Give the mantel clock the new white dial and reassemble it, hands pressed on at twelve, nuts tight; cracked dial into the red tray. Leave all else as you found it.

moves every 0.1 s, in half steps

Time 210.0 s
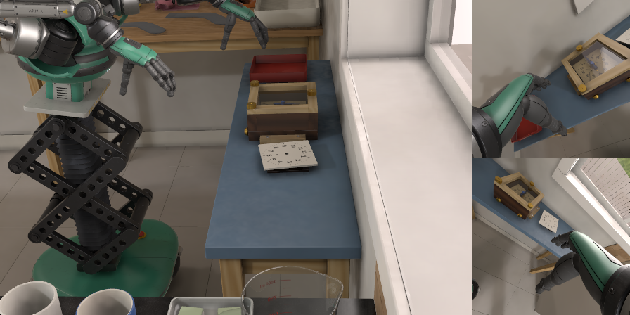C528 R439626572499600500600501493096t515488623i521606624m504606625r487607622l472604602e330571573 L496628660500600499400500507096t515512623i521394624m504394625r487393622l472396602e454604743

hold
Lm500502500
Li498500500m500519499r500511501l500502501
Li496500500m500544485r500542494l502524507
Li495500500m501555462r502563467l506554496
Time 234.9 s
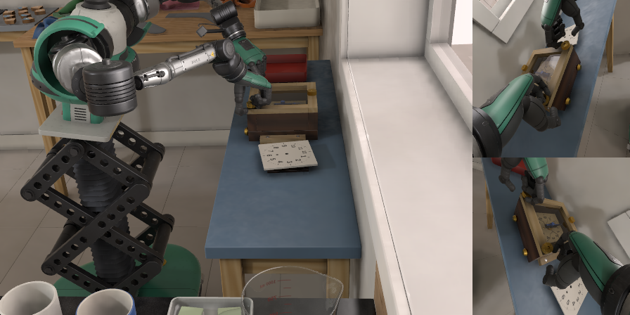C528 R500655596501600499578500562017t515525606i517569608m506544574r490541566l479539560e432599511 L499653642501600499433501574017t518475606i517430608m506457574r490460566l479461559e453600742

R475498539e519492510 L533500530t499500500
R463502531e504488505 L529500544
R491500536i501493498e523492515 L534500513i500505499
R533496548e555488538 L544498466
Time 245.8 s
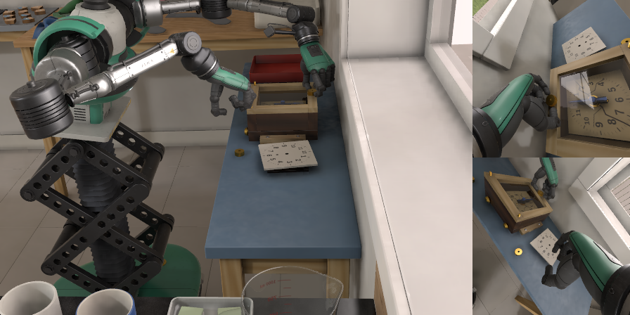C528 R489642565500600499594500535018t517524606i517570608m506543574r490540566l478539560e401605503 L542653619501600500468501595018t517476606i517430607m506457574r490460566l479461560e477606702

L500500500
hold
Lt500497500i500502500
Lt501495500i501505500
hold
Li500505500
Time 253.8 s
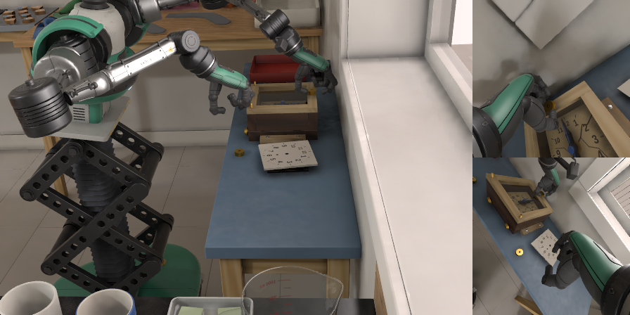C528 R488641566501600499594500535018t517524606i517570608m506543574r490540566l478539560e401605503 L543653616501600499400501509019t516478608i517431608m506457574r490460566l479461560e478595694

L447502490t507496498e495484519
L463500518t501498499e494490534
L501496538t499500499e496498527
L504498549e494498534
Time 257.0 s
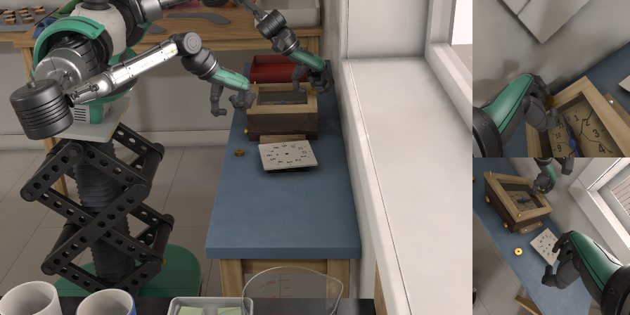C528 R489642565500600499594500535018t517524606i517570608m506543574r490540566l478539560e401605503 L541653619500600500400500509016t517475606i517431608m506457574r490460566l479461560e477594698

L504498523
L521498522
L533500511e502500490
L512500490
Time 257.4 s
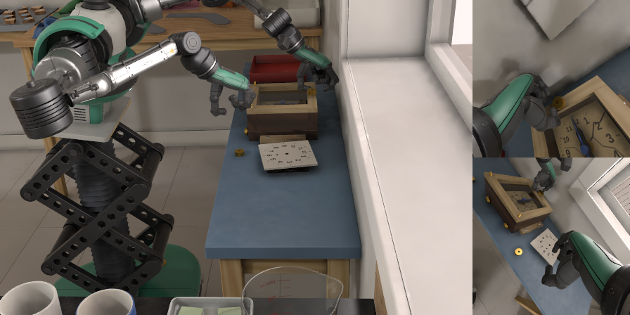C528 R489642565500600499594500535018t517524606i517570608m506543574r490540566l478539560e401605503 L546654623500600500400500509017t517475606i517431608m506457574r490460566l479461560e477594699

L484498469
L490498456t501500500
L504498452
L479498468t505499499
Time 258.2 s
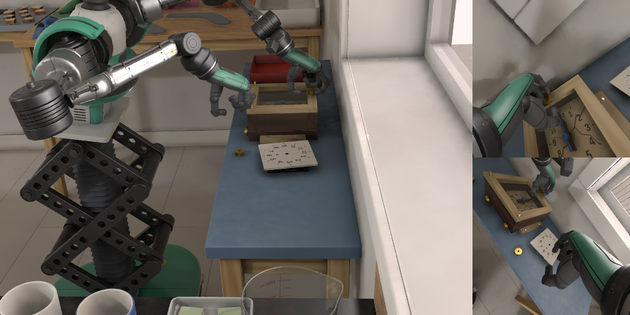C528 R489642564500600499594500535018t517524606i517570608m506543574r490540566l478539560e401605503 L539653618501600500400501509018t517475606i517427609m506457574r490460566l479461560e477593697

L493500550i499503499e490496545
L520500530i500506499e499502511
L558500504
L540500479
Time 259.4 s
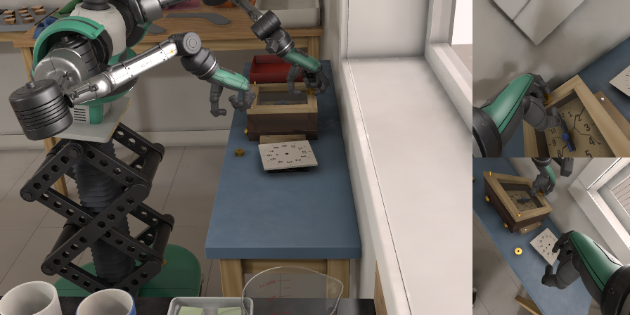C528 R489642564500600499594500535018t517524606i517570608m506543574r490540566l478539560e401605503 L538653618501600499400501509018t517475607i518428608m506457574r490460566l479461560e477593697

L494500552
L521500532i499506499
L558500507i500507499e508510472
L540500479i500502500e508502462
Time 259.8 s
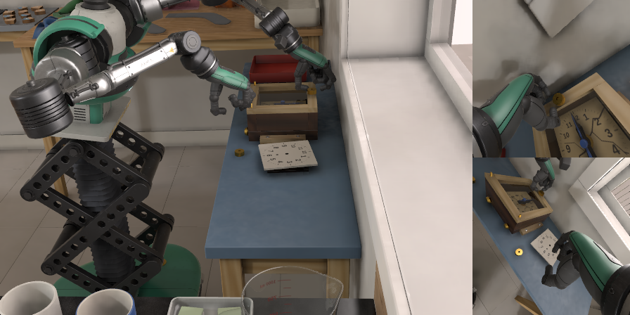C528 R489642565500600499594500535018t517524606i517570608m506543574r490540566l478539560e401605503 L545653623500600499400500508016t517475607i517432608m506457574r490460566l479461560e476594700

L498500463i500499500
L494498455
L504498455t504499500
L478498471t505498499
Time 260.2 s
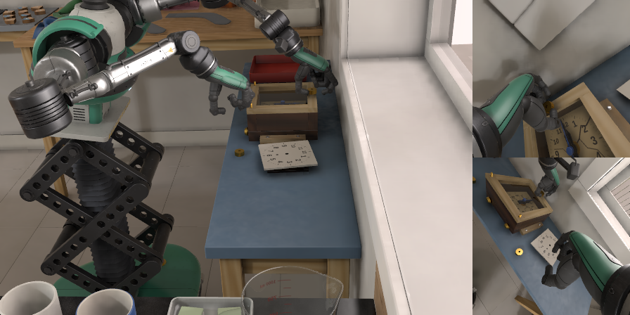C528 R488641565500600499594500535018t517524606i517570608m506543574r490540566l478539560e401605503 L543653615501600499400501509018t517477608i517430608m506457574r490460566l479461560e477594693

L445502494t503497498
L464500520t501499499
L501498536t499500500e495494528
L504498546i500501500e493494535
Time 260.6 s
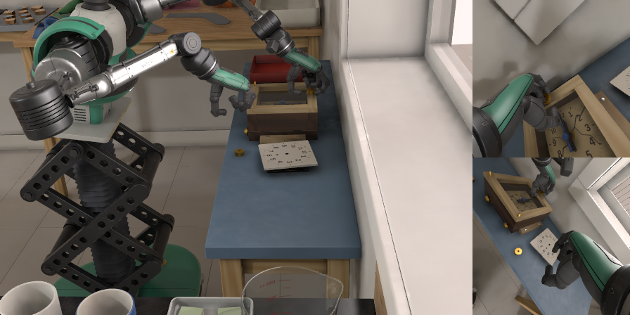C528 R489642564500600499594500535018t517524606i517570608m506543574r490540566l478539560e401605503 L539653618501600500400501509018t518475606i517427609m506457574r490460566l479461560e477593697

L493500550e491492542
L522500529i500506498
L559500502
L539500478
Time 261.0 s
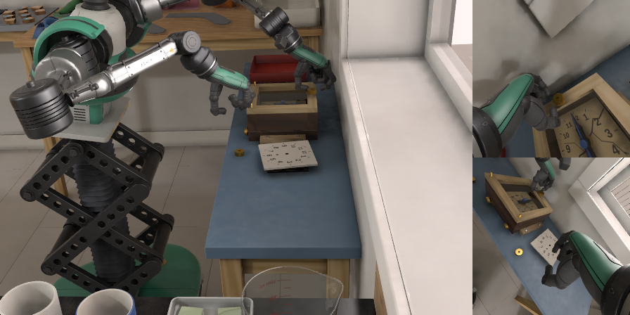C528 R489641565500600499594500535018t517524606i517570608m506543574r490540566l478539560e401605503 L545653623500600499400500509016t517476607i517432607m506457574r490460566l479461560e476593700

L498500463i500499501
L495498457
L507498458
L479500475t502497499e500490484
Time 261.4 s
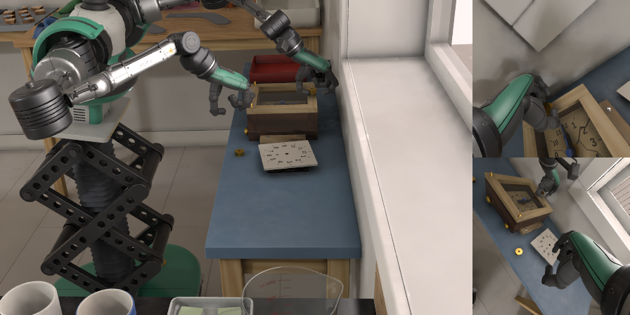C528 R489641565500600499594500535018t517524606i517570608m506543574r490540566l478539560e401605503 L544653615500600500400500509017t517476607i517431608m506457574r490460566l479461560e478595693

L443502498t500497499
L461498522t500499499
L500498537
L503500544
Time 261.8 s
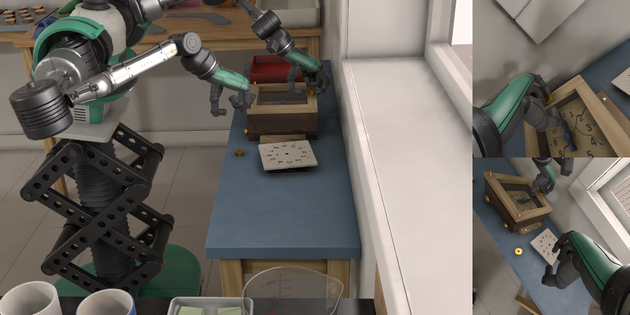C528 R489642564500600499594500535018t517524606i517570608m506543574r490540566l478539560e401605503 L539653619501600500400501509018t517475606i517427609m506457574r490460566l479461560e477592697

L492502546t500501500i500505498
L522500526i500506498
L559500502i500505498e508508470
L540500479i500501500
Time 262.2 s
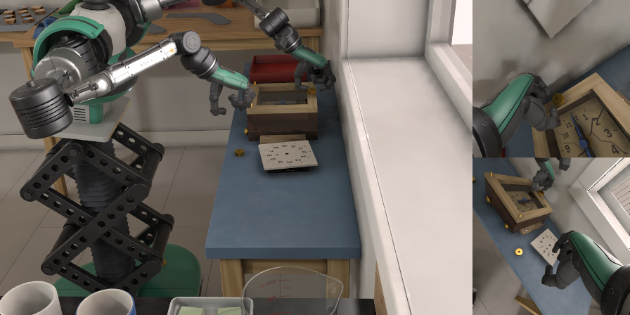C528 R489642565500600499594500535018t517524606i517570608m506543574r490540566l478539560e401605503 L545653623500600500400500509016t517476606i517432607m506457574r490460566l479461560e476593700

L499498464i500499500
L492498457
L510496453
L502498475t502498499
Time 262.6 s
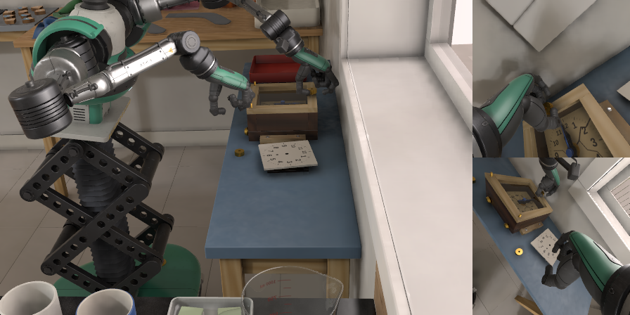C528 R489641565500600499594500535018t517524606i517570608m506543574r490540566l478539560e401605503 L544653615501600499400501509017t518476607i517431607m506457574r490460566l479461560e478594693

L481502503t500498499
L478500524
L488498529t499500500
L497498518
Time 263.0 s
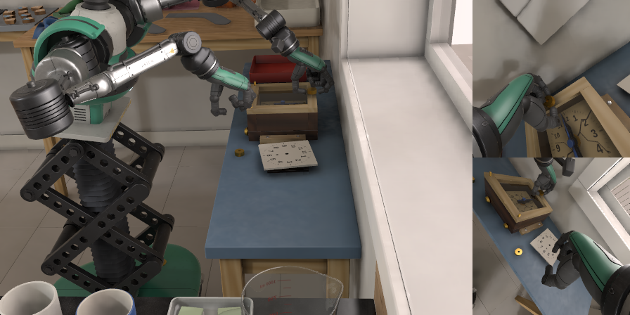C528 R489642565500600499594500535018t517524606i517570608m506543574r490540566l478539560e401605503 L541653619501600499400501509016t517475606i517431607m506457574r490460566l479461560e477594697

hold
hold
hold
L498496501t500498500i500502500
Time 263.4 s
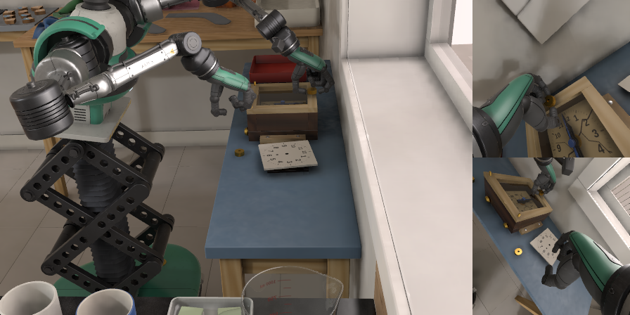C528 R489642565500600499594500535018t517524606i517570608m506543574r490540566l478539560e401605503 L541653619500600500400500509016t517475606i517431607m506457574r490460566l479461560e477594697

L497492500t501495500i501504500
L499494498
L500498497500498500500i500504500
Lt500498500i499500500e499492496
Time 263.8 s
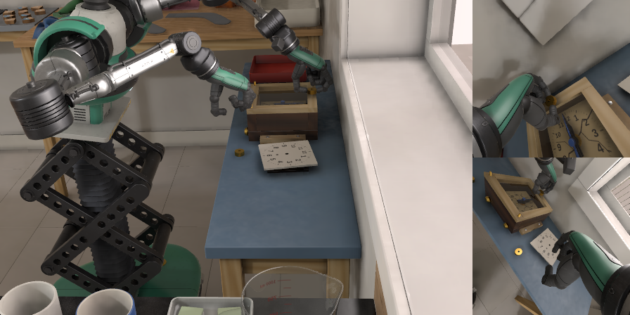C528 R489642565500600499594500535018t517524606i517570608m506543574r490540566l478539560e401605503 L541653619500600500400500508010t518471606i518435607m506457574r490460566l479461560e477593697

L500500500500490500500t500500499i500502499
L498500501500454500500t500497498i501505498m500500497r500500497l500500498
L498500501500412500500t501494497i502509496l501500497
L497498497500392500500i501507497m500500497r500500497e502504397
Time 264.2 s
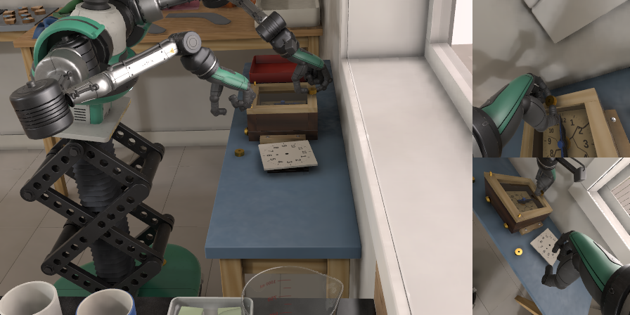C528 R489642565500600499594500535018t517524606i517570608m506543574r490540566l478539560e401605503 L541653619500600499406500466009t517471606i518436607m506456571r490460563l479461557e478592689

L497498497500394500500t501491497i501508497m500500497r500500497l501499497
L496496498502432499500m500500497r500500497
L497496500503472500500i501509497m500500497r500500497l500500498
L500494500m500500497r500500497l500500498
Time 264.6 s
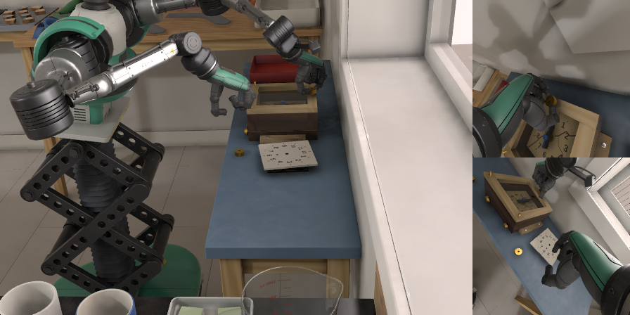C528 R489642565500600499594500535018t517524606i517570608m506543574r490540566l478539560e401605503 L541652619500600500427500432009t517470606i518436607m506456568r490460560l479461554e477594674

L500492500500500500500
L500490500m500500497r500499498l500499498
L500490500
L500488500
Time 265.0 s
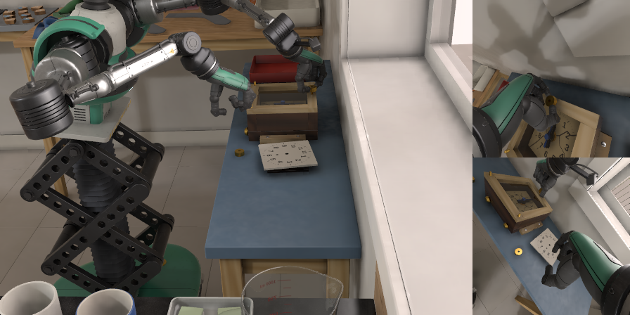C528 R489642565500600499594500535018t517524606i517570608m506543574r490540566l478539560e401605503 L541651618500600500427500432009t517470606i518436608m506456564r490459558l479460552e477594674

L498488501i502509496m500499498r499499498l500499499
L498492501
hold
L500498500r500498499l500499499
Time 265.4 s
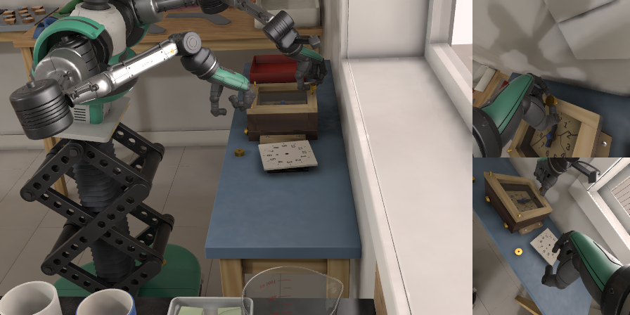C528 R489642565500600499594500535018t517524606i517570608m506543574r490540566l478539560e401605503 L541649619500600500427500432009t517470606i518436608m506455563r490458556l478458551e477593674

hold
L498496501
L494484508500506500500
L487472519500516500500
L472476544500534500500t501493497i501508497e497464593
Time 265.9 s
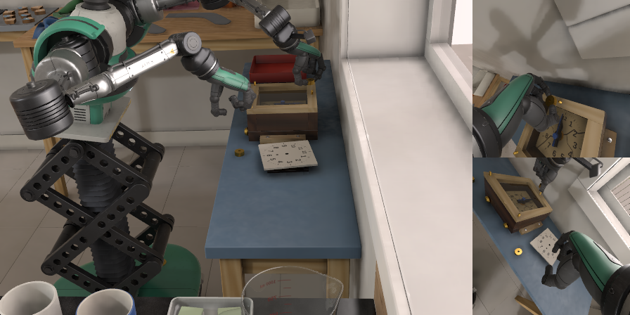C528 R489642565500600499594500535018t517524606i517570608m506543574r490540566l478539560e401605503 L539646621501600500421500438009t517470606i518436608m506455563r490457556l478458551e477591679

L456490568500552500500e489464637
L444496586501564502500
L438498591500570503500
L435498591500572503500
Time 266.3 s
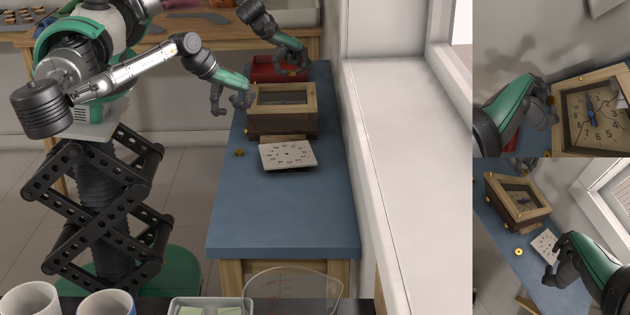C528 R489642565500600499594500535018t517524606i517570608m506543574r490540566l478539560e401605503 L527645639500600500402500480009t517470607i518437608m506455563r490457556l478458551e472586709

L435500591498574501500e422516654
L437508590500572500500e408524642
L438518588500570500500
L443540582500566503500
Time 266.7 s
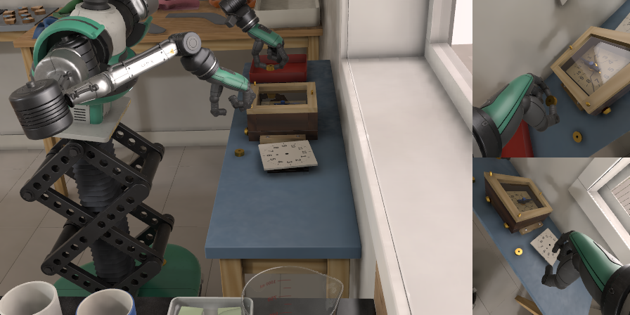C528 R489642565500600499594500535018t517524606i517570608m506543574r490540566l478539560e401605503 L514647657501600500405501531009t517470607i518437608m506455563r490457556l478458551e454591739

L451558572500560503500
L454574567501554502500
L456576566500552500500
L461572559500546500500
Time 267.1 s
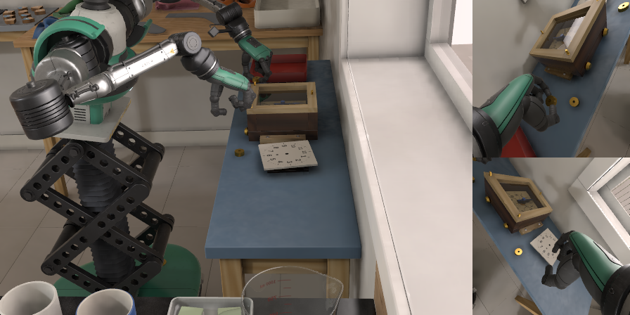C528 R489642565500600499594500535018t517524606i517570608m506543574r490540566l478539560e401605503 L505663672501600500424501565009t517470607i518437608m506455563r490457556l478458551e436602753

L466566549500540500500
L477560532501526502500
L492552515501512502500
L497540503
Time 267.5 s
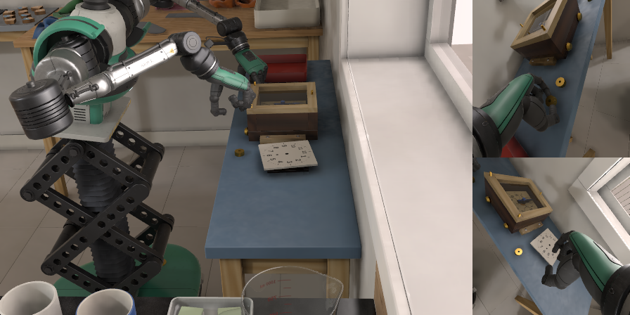C528 R489642565500600499594500535018t517524606i517570608m506543574r490540566l478539560e401605503 L501675677500600500436500576009t517470607i518437608m506455563r490457556l478458551e429606756

L500528500
L500514500
hold
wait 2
R500498500t500499500i500501500 Lt501496498i501505498
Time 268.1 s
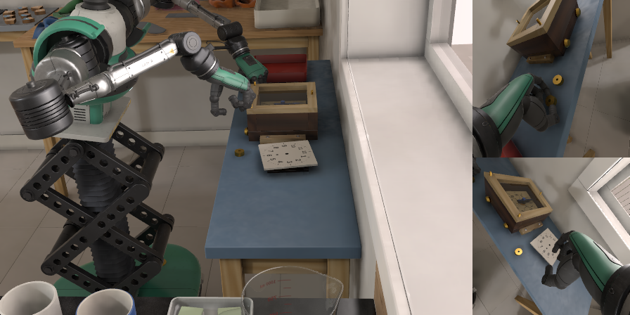C528 R489642565500600499594500535018t517524606i517570608m506543574r490540566l478539560e401605503 L501677677501600500435500576009t517470606i518436608m506455563r490457556l478458551e430607756

L498500501t500499500i500501500
Lt500501500i500499500
R500498500 L500500500t500502500i500498500
Lt500503500i500498500
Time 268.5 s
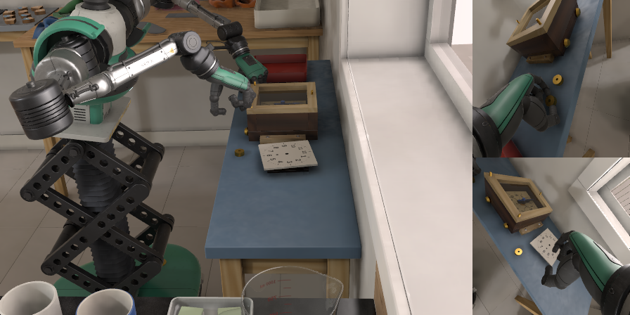C528 R489641565500600499594500535020t517523606i517571608m506543574r490540566l478539560e401605503 L501677677500600500435500576012t517472606i518435608m506455563r490457556l478458551e430607756

R504500505500498500500 L500496500t500503500i500498500
R522504526502478499500 L500476500t499506500i499493500m500501503r500502502l500501502
R544510552504454499500 L500452500t499504500m500501507r500501504l500501503
R559514568506438498500 L500442500i499496500m500501508r500503505l501502506
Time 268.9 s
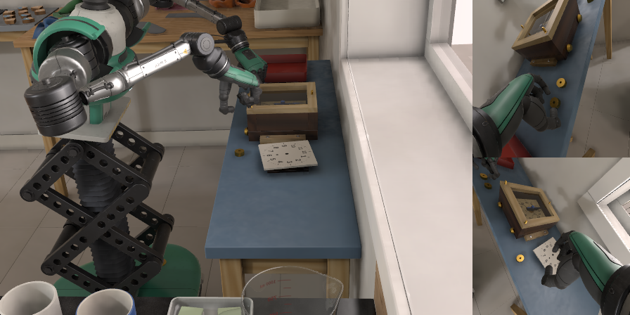C528 R495643572500600501584499555020t517523606i517571608m506543574r490540566l478539560e408604503 L501670677501600500435500576020t517477606i517428608m506457568r490458559l478459553e429606756

R566516575506434495500e600486523 L500442500m500500506r500501506l501501503
R568516578508432494500 L500442500m500500505r500500504
R568516578508430494500 L500440500r500500504l500500502
R567516577508430494500 L500440500r500500502e497486503
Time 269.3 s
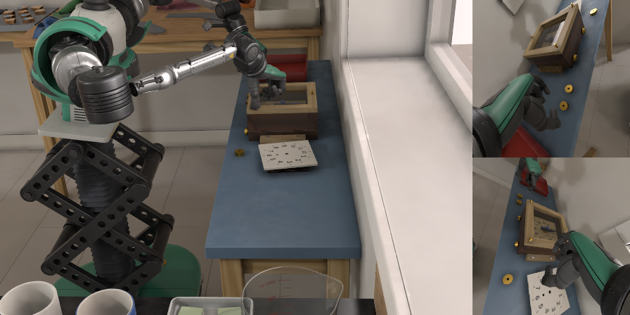C528 R509647588501600506546494588020t517523606i517571608m506543574r490540566l478539560e430602510 L500658677501600500435500576020t516478607i517428608m506457574r490460564l478460557e427605757

R566516575508432494500 L502442499500502500500r500500502e500484500
R555514566508442494500 L507446489497508500500l500500502e512482495
R542512553506454495500 L516456476497516500500r500500501
R524504529505474496500 L533474449496530498500
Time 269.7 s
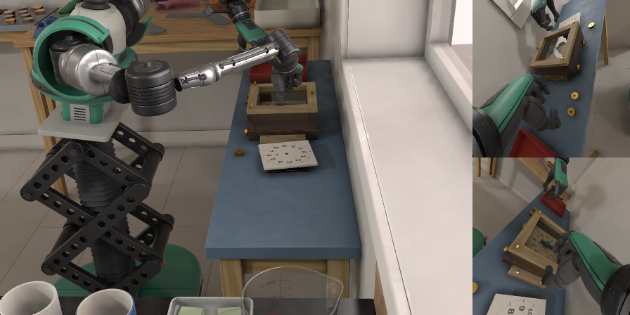C528 R520649602500599511509489599020t517523606i517571608m506543574r490540566l478539560e450606524 L503648674501600499442502582020t516478607i517428608m506457574r490460566l478460559e429601756

R508502509502490499500 L546492425493546498500l501501501
L555500410492554499500
L556502408490554498500
L556502408492554496500
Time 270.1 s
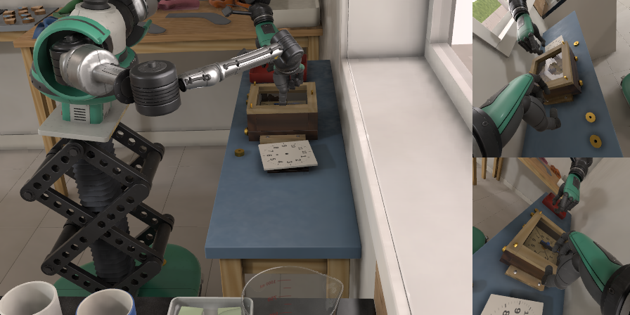C528 R520649602501599511507489599020t517523606i517571608m506543574r490540566l478539560e452606526 L514648655500600493477507597020t516478607i517428608m506457574r490460566l479461560e450598744

L555504413491554495500e595508410
L547502422490546498500
R499500498 L537500438492536496500
L520500468496520498500
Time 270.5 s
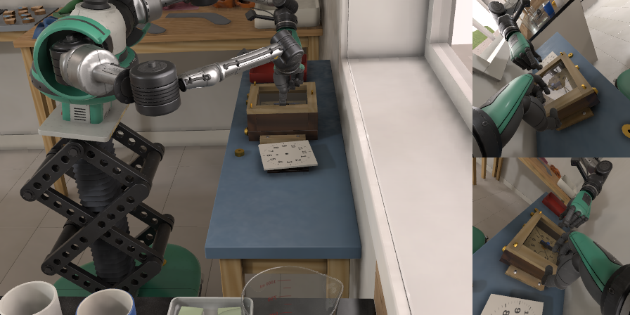C528 R520650602501599511507489599020t517523606i517571608m506543574r490540566l478539560e452606526 L523648640499599488508512599020t516478607i517428608m506457574r490460566l479461560e466600727

L507500489
L498500501499500498500
hold
hold
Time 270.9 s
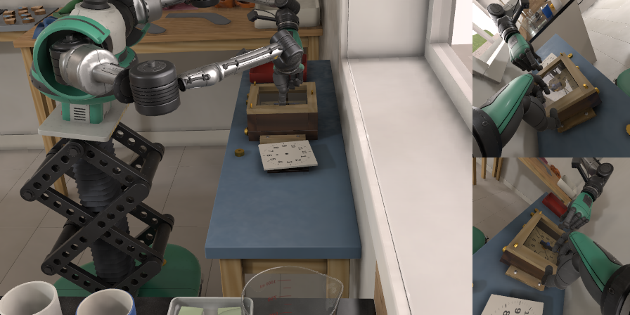C528 R520649602501599511507489599020t517523606i517571608m506543574r490540566l478539560e452606526 L523648639499599487509513599020t516478607i517428608m506457574r490460566l479461560e468601725

hold
hold
L500498500
R502498499
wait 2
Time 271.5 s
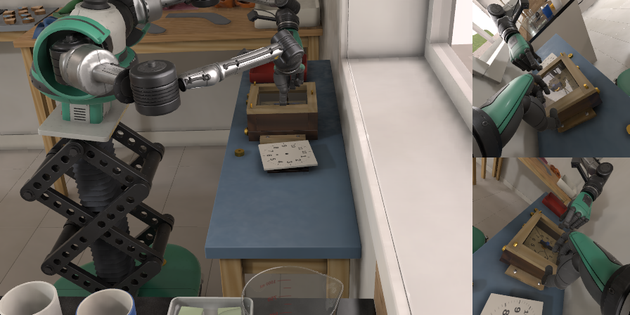C528 R521649601501599511507489599020t517523606i517571608m506543574r490540566l478539560e452606526 L524648639499599487509513599020t516478607i517428608m506457574r490460566l479461560e468601725

hold
R497520500 L501520502
R497538500 L501538502
R500544500 L500544500
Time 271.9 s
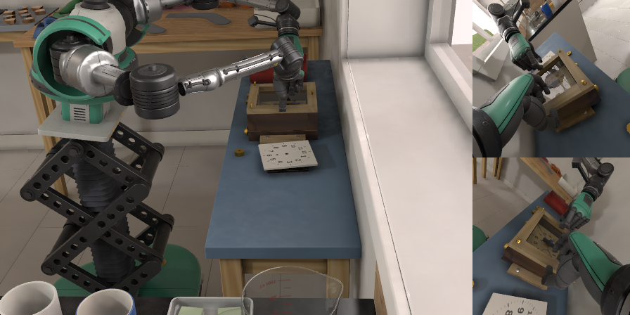C528 R520655601501599511507489599020t517523606i517571608m506543574r490540566l478539560e452608526 L524653640499599487509513599020t516478607i517428608m506457574r490460566l479461560e468603725

R500534500 L500534500
R500520500 L500520500
hold
L498500501
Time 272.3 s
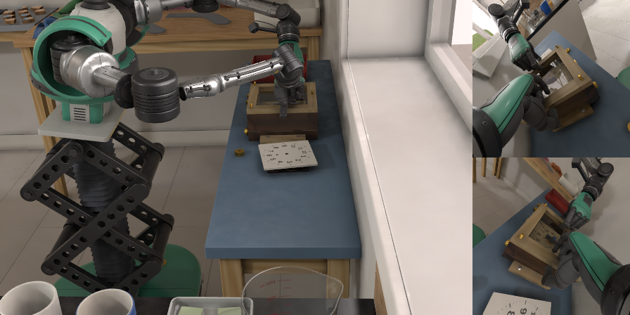C528 R520658601501599511507489599020t517523606i517571608m506543574r490540566l478539560e452610526 L524657639499599487509513599020t516478607i517428608m506457574r490460566l479461560e468605725

hold
Rt500503500i500497500 Lt501497500i500503500
Rt501505500i501495500 Lt501495500i500505500
Ri501495500
Rt500503500i500495500 Li500505500
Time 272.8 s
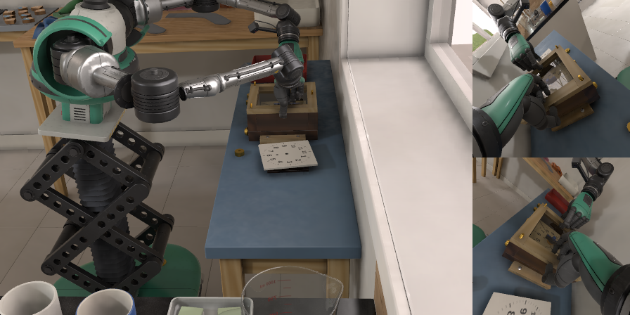C528 R520658601501599511507489599014t518527606i518567608m506543574r490540566l478539560e452610526 L524657640499599487509513599014t517474607i517432607m506457574r490460566l479461560e468605725

Ri500495500 Li501505501
Rt500502500i501495500 Lt499504500
Rt500501499i501496498 Li500505501
Rt501508496i502490494m500500498r500500498l501501498 Lt500501500i500501500
